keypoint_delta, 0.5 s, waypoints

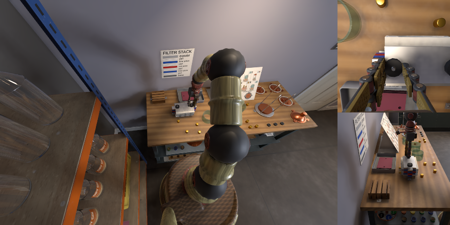R 192 814 624, -1 100 0, -99 -1 -17, 32. Base. Camera 927, 0 83 55, 100 0 0

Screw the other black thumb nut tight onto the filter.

R500500500490499499510499502 B500500500
